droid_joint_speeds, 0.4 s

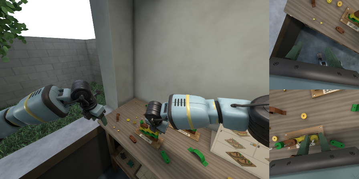R joints 128 8 -117 83 -97 72 107, 589 -57 101, 34 -19 -92, -51 -86 -1, 29. L joints 104 53 -68 110 -101 94 38, 523 262 189, 24 -6 -97, -28 -96 -1, 69. Torso joints 427. Base. Camera 194 15 548, 89 15 -43, 16 -99 0

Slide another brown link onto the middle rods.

[0.02, 0.01, 0.02, 0.01, 0.02, 0.02, -0.01, 0.74, -0.01, -0.03, -0.01, 0.00, -0.03, -0.01, 0.01, 0.33, 0.000, 0.000, 0.000, 0.000]
